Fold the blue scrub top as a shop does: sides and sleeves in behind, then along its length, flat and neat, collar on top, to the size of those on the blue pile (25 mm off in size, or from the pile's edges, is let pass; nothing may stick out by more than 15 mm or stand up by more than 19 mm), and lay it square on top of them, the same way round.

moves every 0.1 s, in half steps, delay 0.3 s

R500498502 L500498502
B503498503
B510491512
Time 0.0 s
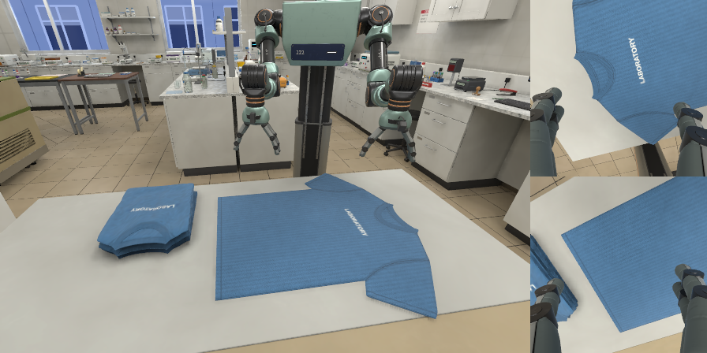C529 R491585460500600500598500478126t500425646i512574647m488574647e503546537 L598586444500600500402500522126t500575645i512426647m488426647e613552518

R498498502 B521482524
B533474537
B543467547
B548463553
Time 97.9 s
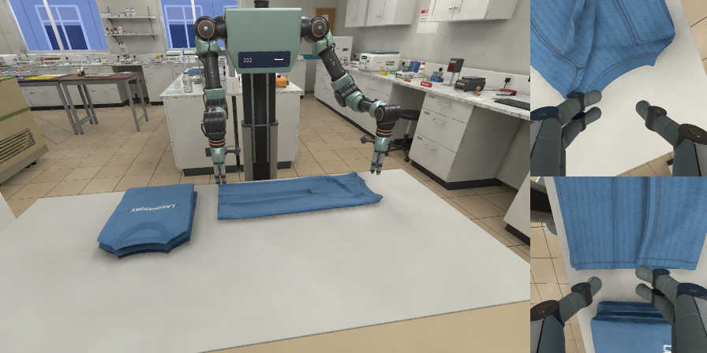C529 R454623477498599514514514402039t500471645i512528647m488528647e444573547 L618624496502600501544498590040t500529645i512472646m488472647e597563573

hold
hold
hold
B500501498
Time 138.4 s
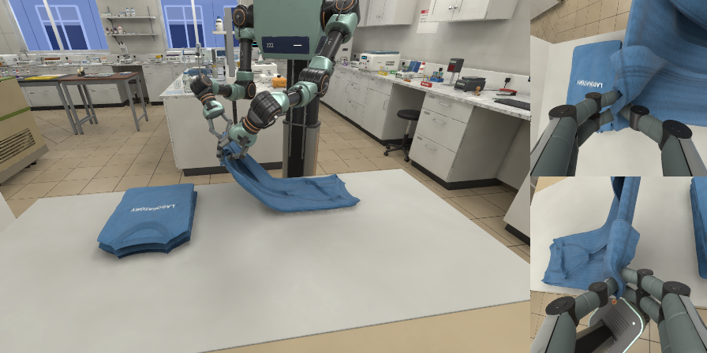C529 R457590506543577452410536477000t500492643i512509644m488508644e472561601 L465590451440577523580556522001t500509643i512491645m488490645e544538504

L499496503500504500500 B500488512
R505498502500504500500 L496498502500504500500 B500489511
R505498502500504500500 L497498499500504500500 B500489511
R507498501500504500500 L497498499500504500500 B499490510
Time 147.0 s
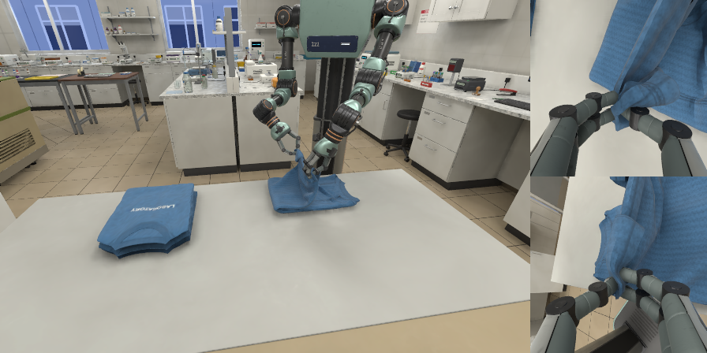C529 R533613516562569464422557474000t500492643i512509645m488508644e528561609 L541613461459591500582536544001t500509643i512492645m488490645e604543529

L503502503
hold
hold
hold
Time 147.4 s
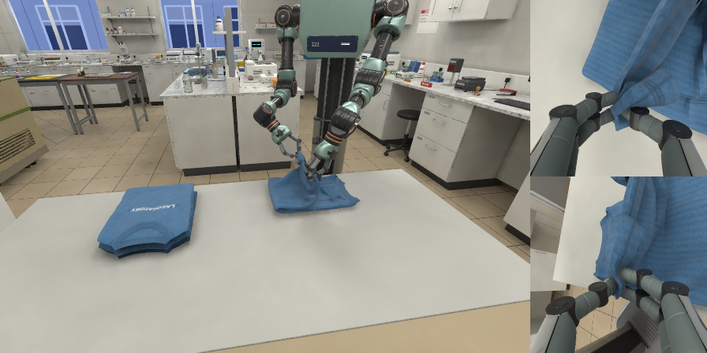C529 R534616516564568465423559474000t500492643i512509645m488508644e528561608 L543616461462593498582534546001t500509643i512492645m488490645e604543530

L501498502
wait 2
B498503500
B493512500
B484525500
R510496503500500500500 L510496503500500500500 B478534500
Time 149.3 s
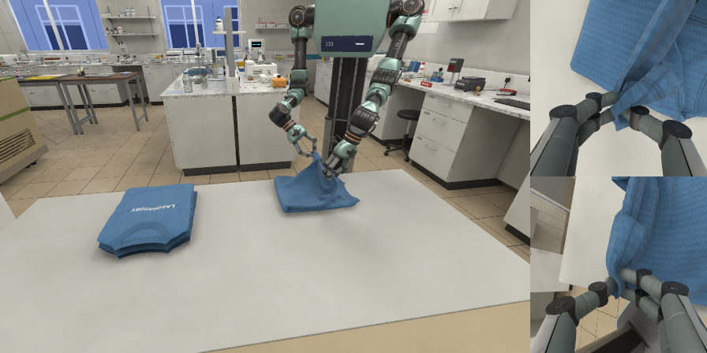C529 R553616519565568465424559474000t500491643i512508645m488507644e546561611 L561616464463593498582534546000t500509643i512492645m488490645e622543532

L496498501
hold
hold
hold
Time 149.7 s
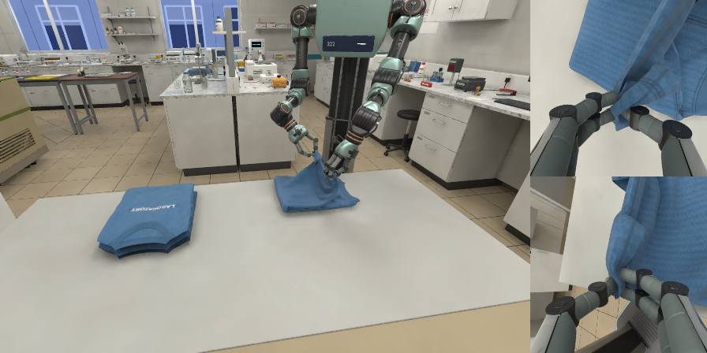C529 R553617518565568465424559474000t500491643i512508645m488507644e547561611 L561616464463593498582534547000t500509643i512492645m488490645e623543532

hold
hold
hold
L501498502
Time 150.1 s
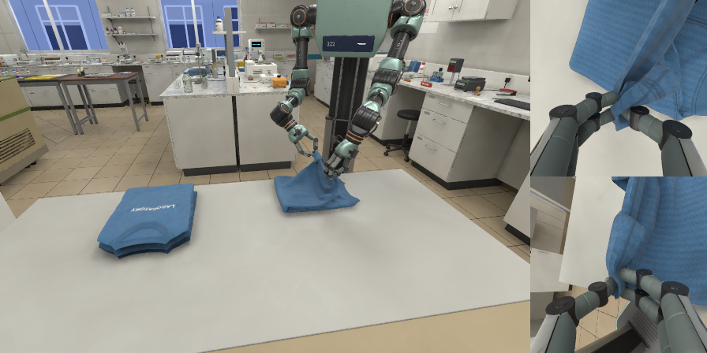C529 R553616519564568465424559474000t500491643i512508645m488507644e547561611 L562616464463593498582534547000t500509643i512492645m488490645e623543532

hold
hold
R501494502 L501494502
R498490501499500503500 L498490501501500502500
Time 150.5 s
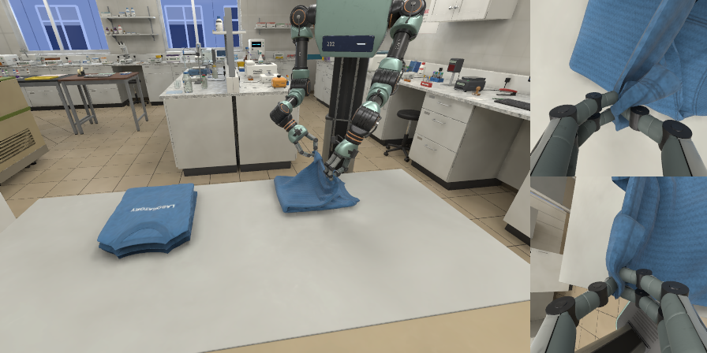C529 R553617518565568465424559474000t500491643i512508645m488507644e547561611 L561616464463593498582534547000t500509643i512492645m488490645e623543532

R494484500497502503500 L494484500501502504500
R490480502498502505500 L492478501504504505500
R488474502498502505500 L489472500505504507500
R486468501497502508500 L487470499505504509500
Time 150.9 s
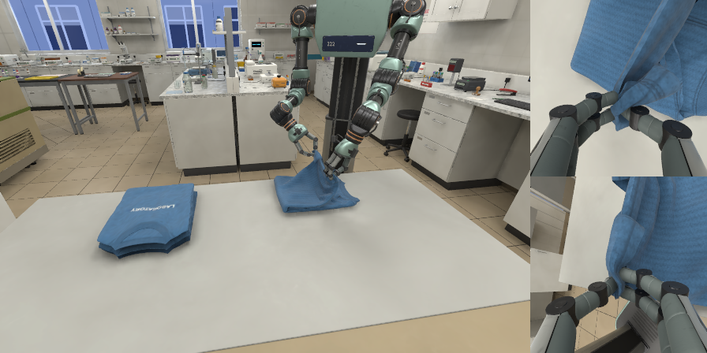C529 R553615518564568465423558474000t500491643i512508645m488507644e547561611 L561615464462592498582534547000t500509643i512492645m488490645e623543532

R485468499497504508500 L485468499505504509500
R485466499497504508500 L485466499505504509500
R485466499497502508500 L485466499505504509500
R486468501495502508500 L487466499505504509500
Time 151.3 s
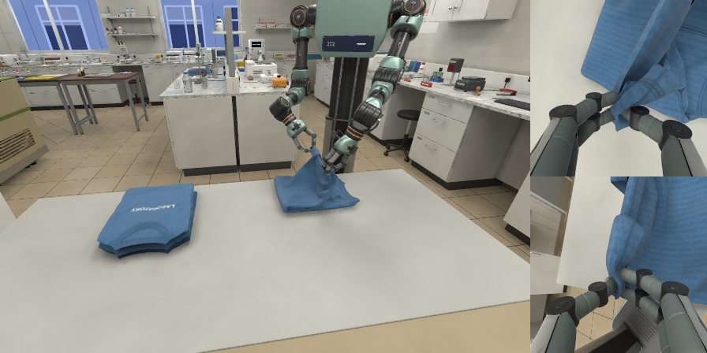C529 R550610518560570462420554474000t500491643i512508645m488507645e547561613 L558610464457590503581537545000t500509643i512492645m488490645e622542530

R485468499495502508500 L485466499504504509500t500483491
R486468501497504508500 L486468501505504509500
R485466499497504508500 L485466499505504509500
R485468499496502506500 L487466499505504509500
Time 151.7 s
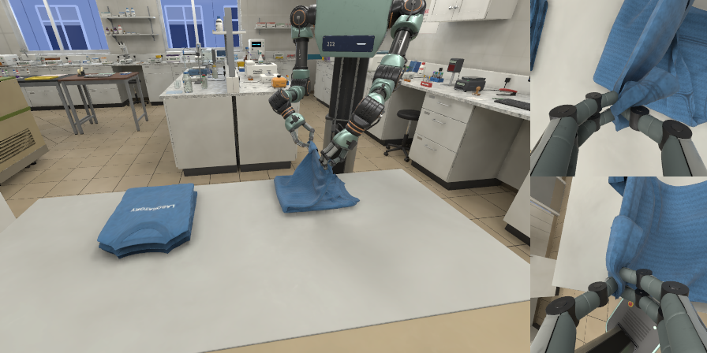C529 R547604518555573459417549474000t500491643i512508645m488507645e547562614 L555604463452588507580540545000t500509643i512492645m488490645e622539528

R485468499496502506500t500518490 L487468501505504509500
R485466499497502508500 L485468499505504509500
R487472501497502508500 L487472501503504507500
R490476502496502506500 L490476502502502506500
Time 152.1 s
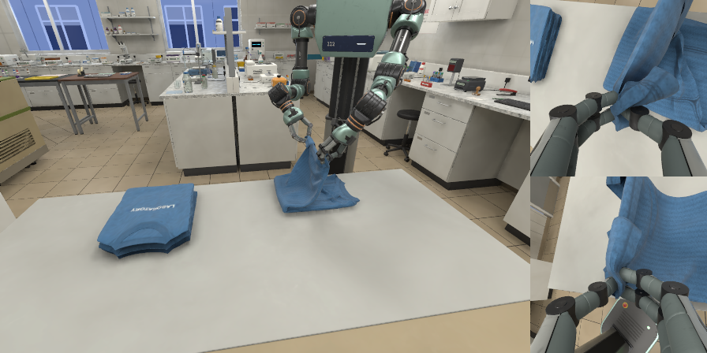C529 R543598517551574456414544475000t500491643i512508645m488507645e547562615 L551598463447584512579543544000t500508643i512492645m488490645e621537525

R494482502497502503500 L494480500501502504500
R496488501499502503500m500487494 L496486501503502503500
R498492501 L499492503
hold
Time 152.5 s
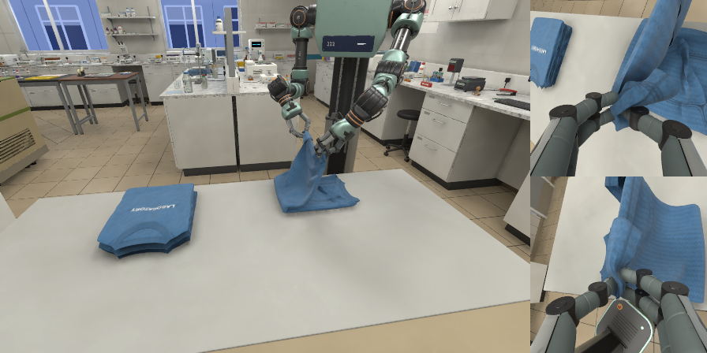C529 R540593517546575453411539475000t500492643i512509645m488507645e546562616 L548592462444581515578546543000t500508643i512492645m488490645e621534523

hold
hold
hold
hold
L501496504
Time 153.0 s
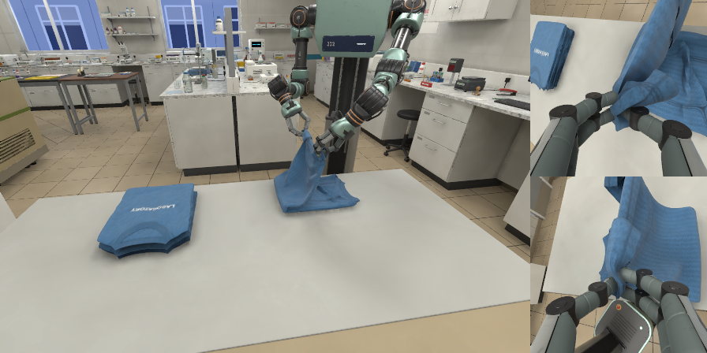C529 R540591517545576453411538476000t500492643i512509645m488507645e546562616 L548591462443581517578546543000t500508643i512492645m488490645e620533521

hold
hold
L503498503
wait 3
B501498500
B506490500
B514478500
B522466500
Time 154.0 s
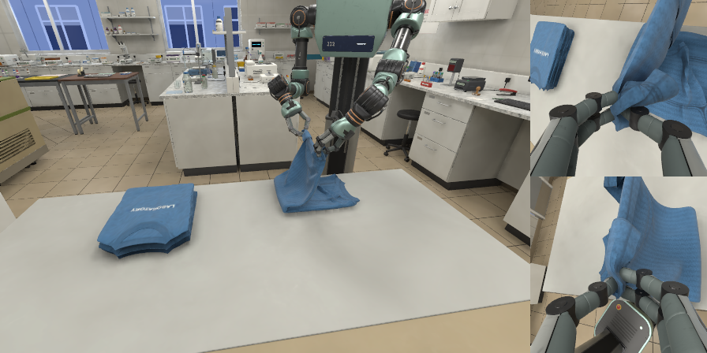C529 R540592517545576453411538476000t500492643i512509645m488507645e546562616 L548591462443581517578546543000t500508643i512492645m488490645e620533522

L486500503499500498500 B528456500
B532449500
L493500503 B534445500
B535444500
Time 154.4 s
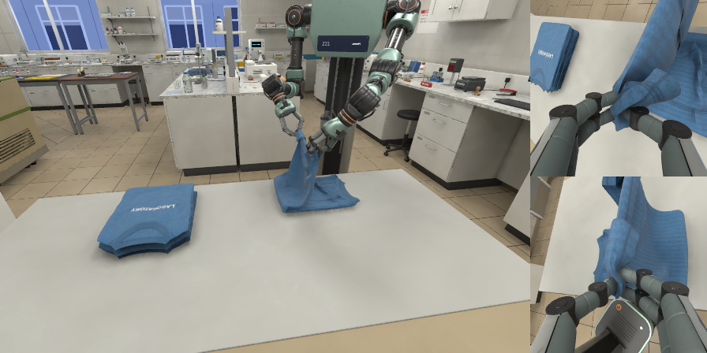C529 R530591515545576453411538476000t500492643i512509645m488507645e537562614 L538591461443580517577546543000t500508643i512492645m488490645e611532520

Li500514493 B532449500
B528456500
B523465500
B515476500
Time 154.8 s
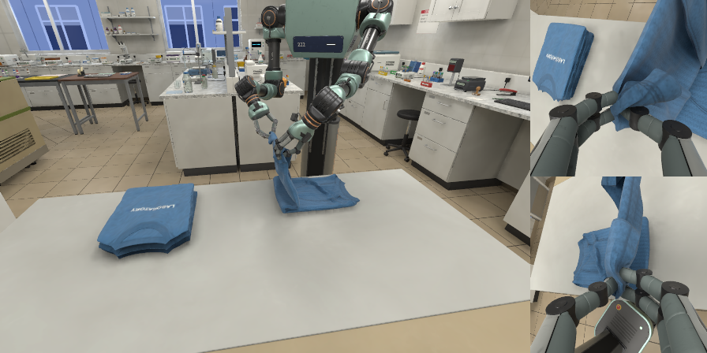C529 R501592511545576453411539476000t500492643i512509645m488507645e512562611 L510591457444581517578546543000t500508643i512492645m488490645e586533517

B507489500
hold
hold
hold
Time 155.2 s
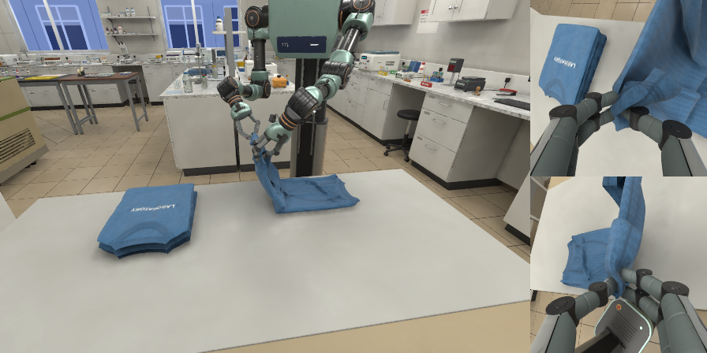C529 R485592509546575453411539476000t500492643i512509645m488507645e494562608 L494592455444581517578545543000t500508643i512492645m488490645e568533515

hold
hold
hold
hold
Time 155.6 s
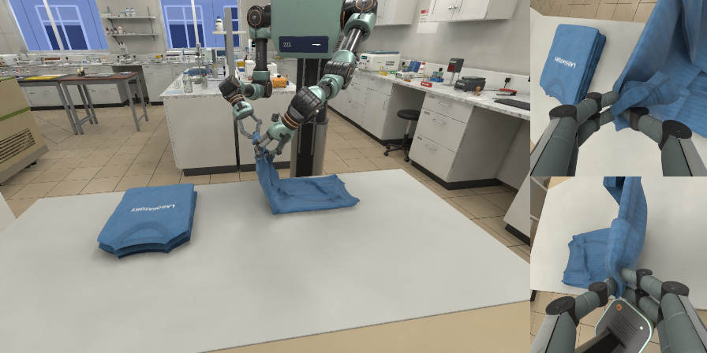C529 R488591510545576453411538476000t500492643i512509645m488507645e494562608 L497591455443581516578546543000t500508643i512492645m488490645e568534515

hold
hold
hold
hold
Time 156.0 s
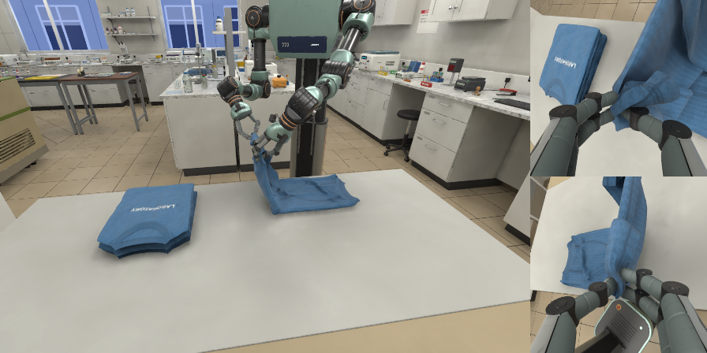C529 R486592509545576453411538476000t500492643i512509645m488507645e493562608 L495591455443581517578546543000t500508643i512492645m488490645e567533514

hold
hold
hold
hold
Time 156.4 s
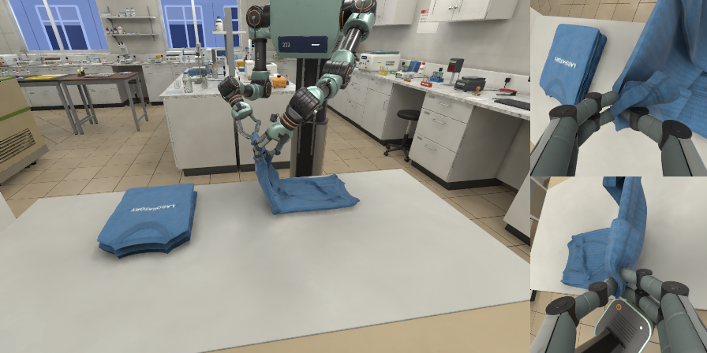C529 R487591509545576453411538476000t500492643i512509645m488507645e493562608 L495591455443581516578546543000t500508643i512492645m488490645e567533514

hold
hold
hold
hold
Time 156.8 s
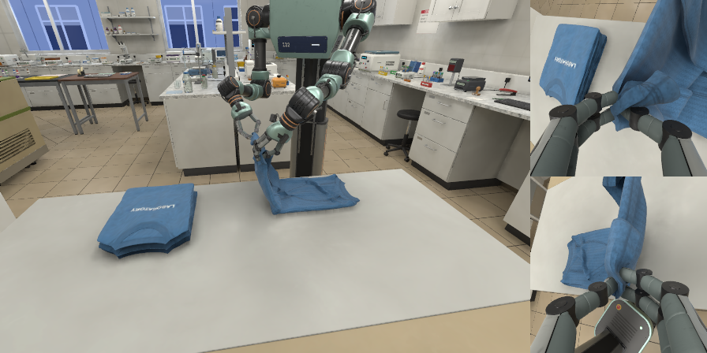C529 R487591509545576453411538476000t500492643i512509645m488507645e493562608 L495591455443581516578546543000t500508643i512492645m488490645e567533514

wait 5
B503496500
B510485500
B519470500
B525459500
B529454500
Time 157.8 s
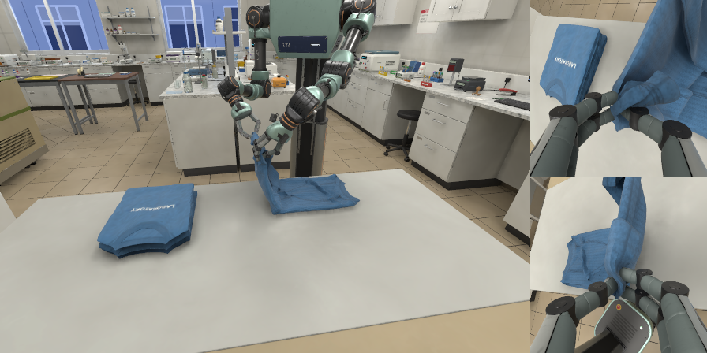C529 R486591509545576453411538476000t500492643i512509645m488507645e493562608 L495591455443581516578546543000t500508643i512492645m488490645e567533514

B527456500
B521466499
B512480500
hold
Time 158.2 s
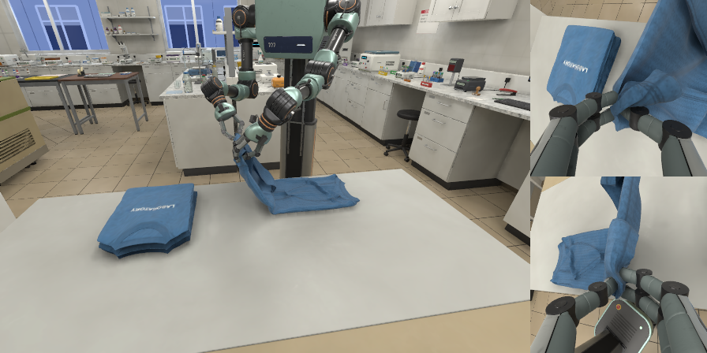C529 R466592506545576453411538476000t500492643i512509645m488507645e475562606 L474591452443581516578546543000t500508643i512492645m488490645e550532512

hold
hold
hold
hold
